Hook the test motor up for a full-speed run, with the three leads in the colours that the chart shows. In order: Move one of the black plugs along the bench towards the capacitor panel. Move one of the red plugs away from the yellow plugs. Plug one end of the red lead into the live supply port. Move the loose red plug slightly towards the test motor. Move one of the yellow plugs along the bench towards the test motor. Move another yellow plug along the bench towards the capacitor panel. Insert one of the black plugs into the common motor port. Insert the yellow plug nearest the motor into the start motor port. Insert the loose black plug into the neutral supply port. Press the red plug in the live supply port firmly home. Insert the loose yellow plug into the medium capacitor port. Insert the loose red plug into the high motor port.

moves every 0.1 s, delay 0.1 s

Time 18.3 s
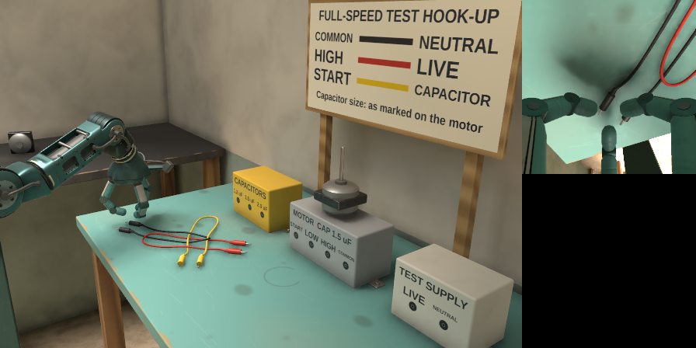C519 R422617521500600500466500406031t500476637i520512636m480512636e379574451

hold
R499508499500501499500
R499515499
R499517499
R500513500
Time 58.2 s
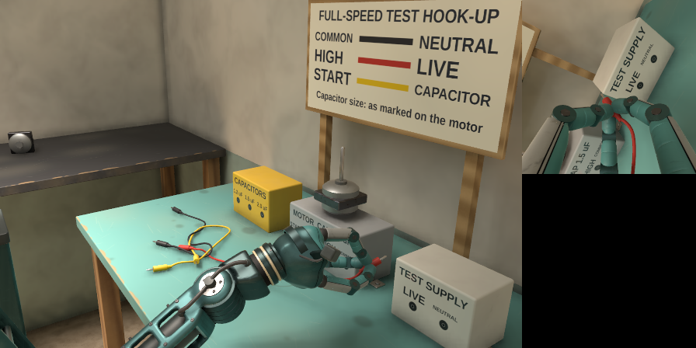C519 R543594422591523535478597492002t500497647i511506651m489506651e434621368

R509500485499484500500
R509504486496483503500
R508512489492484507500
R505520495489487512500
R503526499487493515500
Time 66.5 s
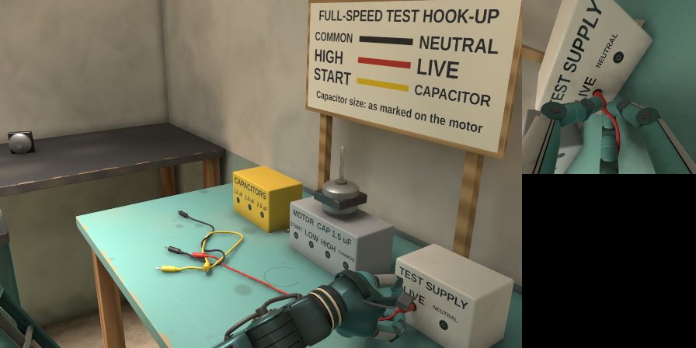C519 R555615416573549548459587473002t500482652i504502652m495503652e445618365

R505500503t500528483
R506500504
R507500504
R508500505
R509500506
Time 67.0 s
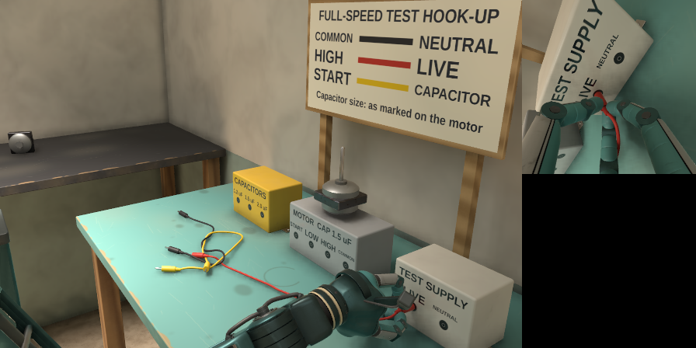C519 R555614416572549548459587473002t500483651i504502652m495503652e446617365

R509500506
hold
hold
R505500503t500525486i471483473m530483472
R501500501t500514493i486492487m514492487
R501500500t500501499i506504498m494503498
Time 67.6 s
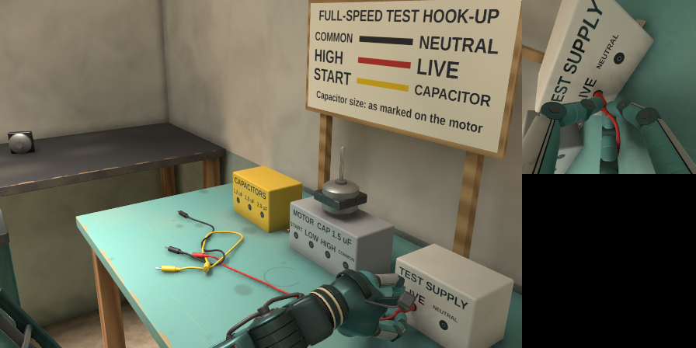C519 R555614416572549548459587473002t500483651i504502652m495503652e446617365

R500499501t500497501i514508501m486508501
R499499500t500497502i515509502m485509502
R499498499t500496502i513507502m487507502
R499496498t500498501i505503501m496503501
R497491497i500500501
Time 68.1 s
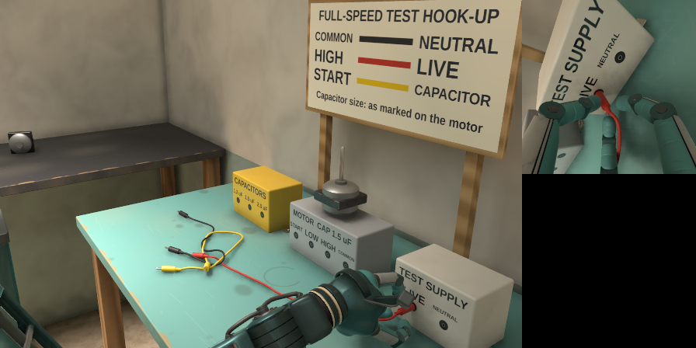C519 R555614416572550548458587473026t500479653i518511652m481511652e445618365

R493484496m502499500
R491480494i498499500
R493486496
hold
R500500500500499500500
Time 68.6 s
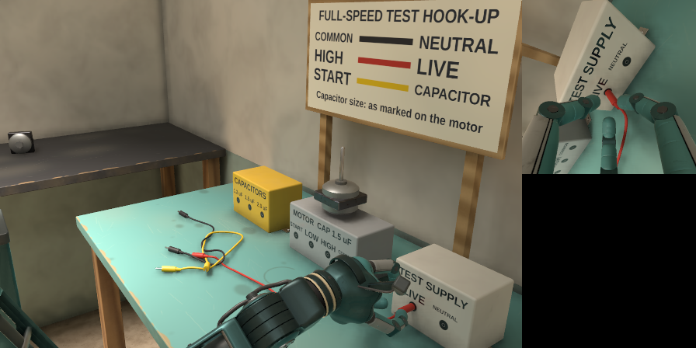C519 R552607414572550548458587473026t500478653i518511653m481511653e444618364

hold
hold
R499499500
R500497500
R500492500e500492500
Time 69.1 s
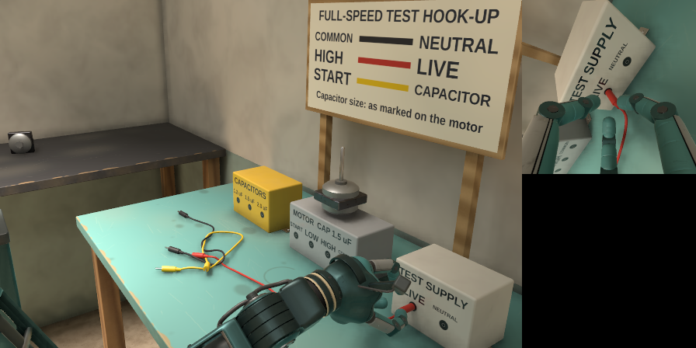C519 R552607414572550548459587473026t500478653i518511653m482511653e445618364

R500486500e500485500
R500481500e499480500
R499478500e500479500
R500472500e502477501
R500474500e501477501
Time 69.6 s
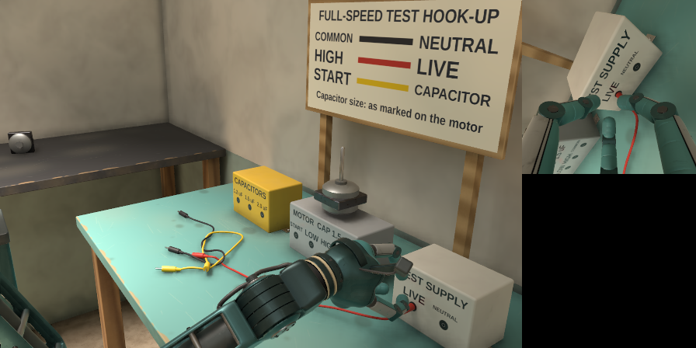C519 R552599414572550548459587472026t500478653i518511653m482511653e445611364

R500476500e501477500
R500478500e500478500
R500479500e500479500
R500479500e500479500
R500478500e500478500
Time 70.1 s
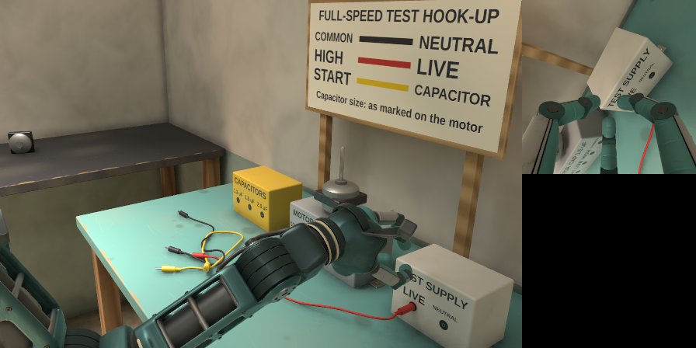C519 R552587414572550548459587472026t500478653i518511653m482511653e445599364

R500478500e500478500
R500479500e500478500
R499479500e500478500
R499478500e500478500
R500478500e500478500
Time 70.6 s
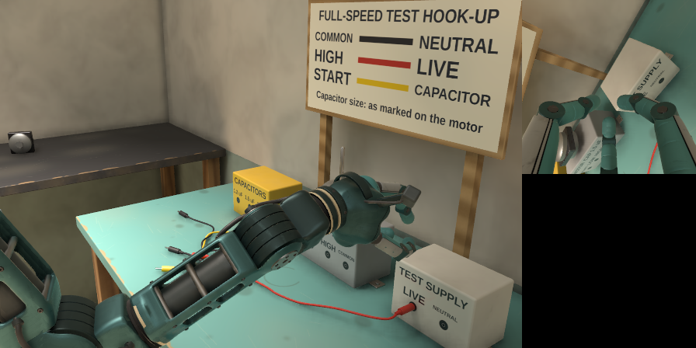C519 R552575414572550548459587472026t500478653i518511653m482511653e445588364

R500478500e500478500
R500478500e500478500
R500478500e500478500
R500479500e500478500
R500479500e499478500
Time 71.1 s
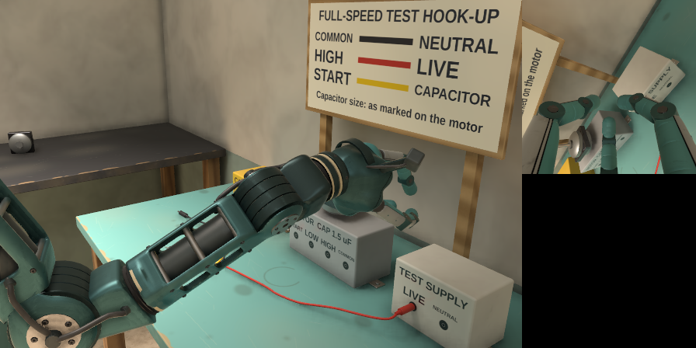C519 R552564414572550548459587472026t500478653i518511653m482511653e445576364

R500482500e498479500
R500487500e498483500
R500493500e499490500
hold
hold
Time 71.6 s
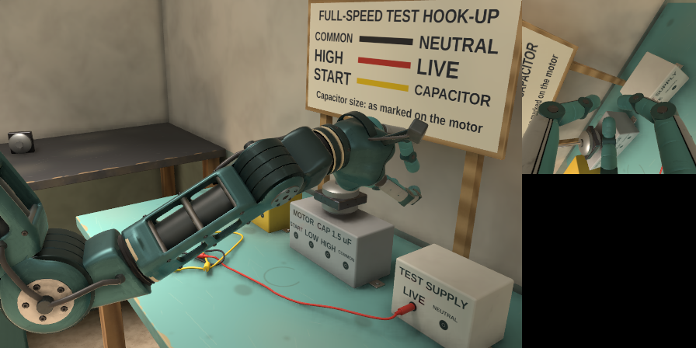C519 R552556414572550548459587472026t500478653i518511653m482511653e445567364

hold
hold
B499500500
B491500500
R499500500 B476500500
B460500500
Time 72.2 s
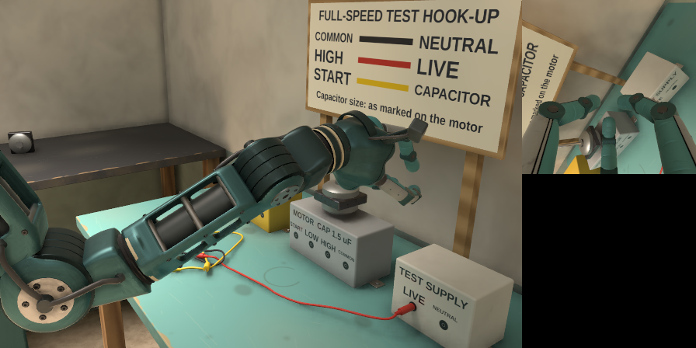C519 R552556415572550549459587473026t500478653i518511653m482511653e444567365

B449500500
B444500500
B446500500
B455500500
B470500500
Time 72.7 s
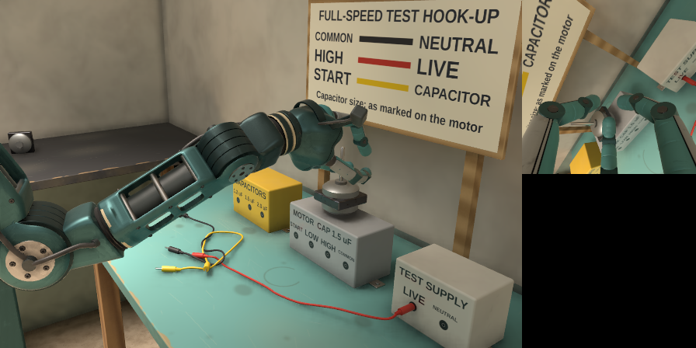C519 R537556437572550548459587472026t500478653i518511653m482511653e430567386

hold
hold
hold
hold
hold
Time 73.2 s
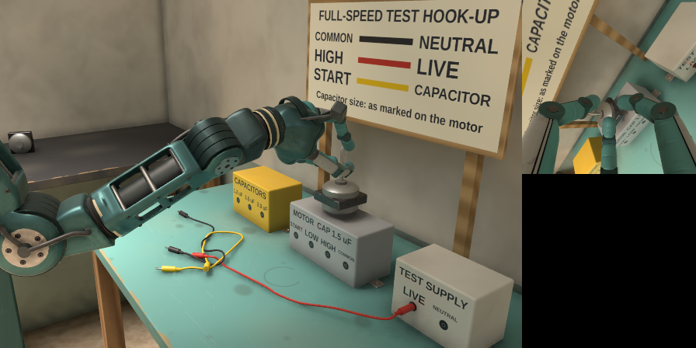C519 R534556442572550548459587473026t500478653i518511653m482511653e426567392

hold
hold
hold
hold
hold
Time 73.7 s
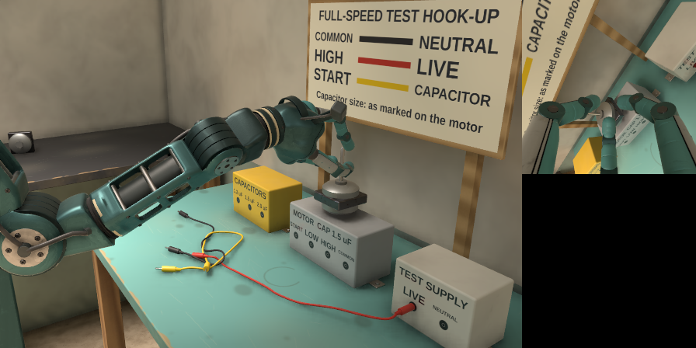C519 R534556442572550548459587472026t500478653i518511653m482511653e426567392

hold
Rt500498501i503502501m497501501
Rt500482504i516509504m484509504
Rt500460505i535520505m465520505
Rt500446500i547527500m453527500
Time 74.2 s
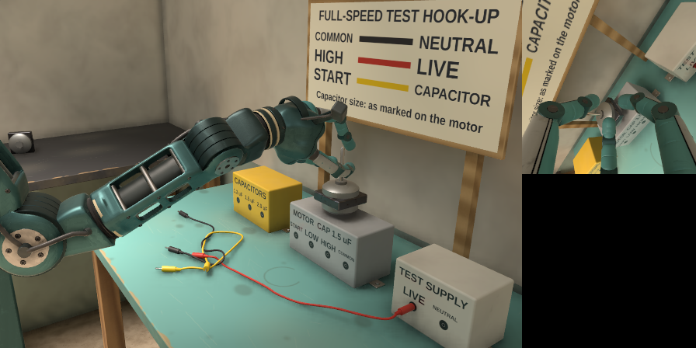C519 R534556442572550548459587472035t500474655i522513654m478513654e426567392

Rt500458496i541523496m460523496
Rt500474494m475514494
Ri511506496
hold
hold
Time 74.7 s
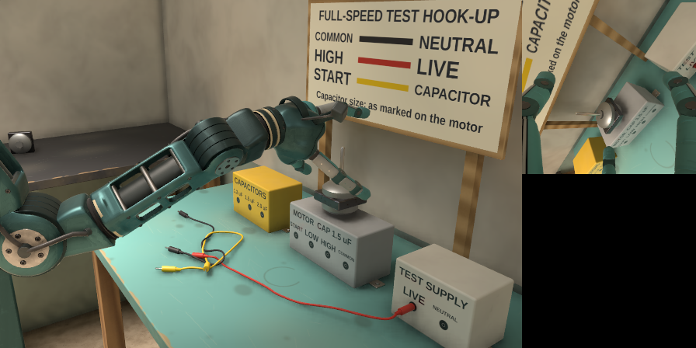C519 R534556442572550548459587472148t500417653i572541653m428541653e426567392

hold
hold
R488509503502498498500t500509500i495497500m505497500
R475519507503497496500t500513500i490494500m510494500
R467530516504501496500t500512500i490494500m510494500
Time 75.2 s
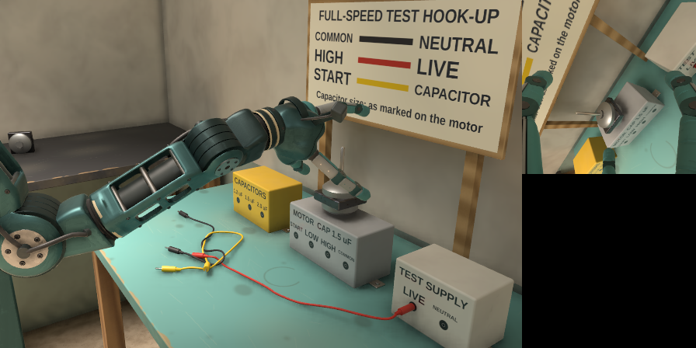C519 R533557443572549550460587473148t500417653i572541653m428541653e425568392

R465534524504505497500t500508500i491495500m509495500
R468535527503507498500t500505500i491495500m509495500
R473531524501508499500t500504500i490494500m510494500
R474528523500510499500t500505500i491495500m509495500
R470527524499512500500t500507500i490494500m510495500
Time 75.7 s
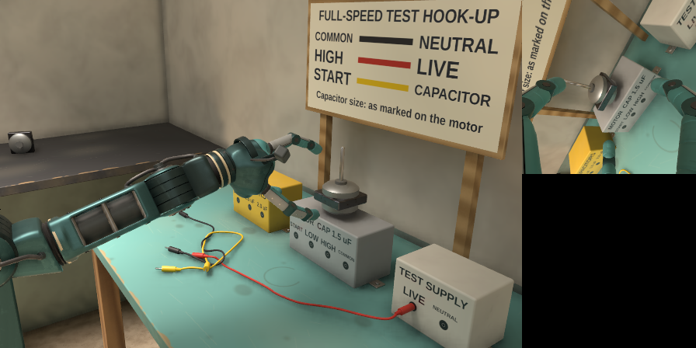C519 R516573453578542546462591480115t500432653i556532653m444532653e408573391

R466527524498515503500t500508500i490494500m510494500
R464526522498517507500t500508500i490494500m510494500
R466526520497516513500t500508500i490494499m510494499
R468528520497515519500t500508499i490494493m510494493
R470529520496512525500t500508500i490494489m510494489
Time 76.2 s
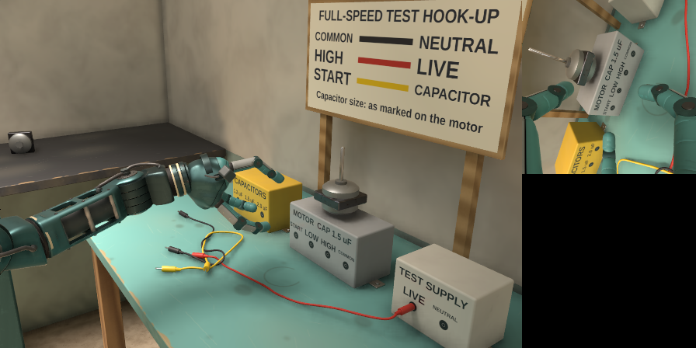C519 R499587464583551524450586489085t500443653i542524653m458524653e402573396

R471528521496508529500t500509500i490494486m510494486
R472523521496504530500t500512495i490494490m510494490
R472518522496501531500t500512490i490494494m510494494
R472514521496499531500t500512487i497498498m503498498
R473510519496498530500t500511489i497498499m503498499
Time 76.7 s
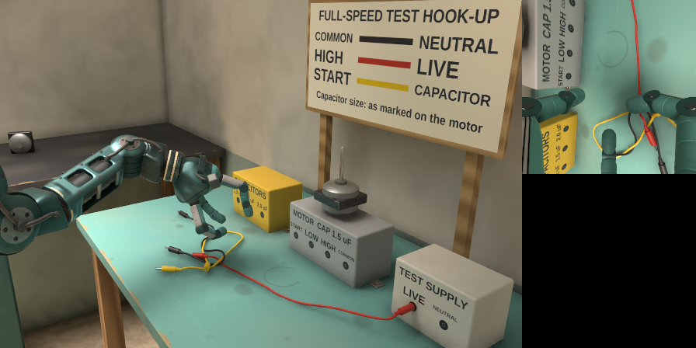C519 R483601474551585509415552492049t500460648i525515637m475515637e407569410

R476506514497499527500t500510493i498499500m502499500
R480502508497500524500t500507497
R484500502497501520500t500506499i498499500m502499500
R487500499496502515500t500498501i493496496m507496496
R492500498497502509500t500494501i499500500m501500500
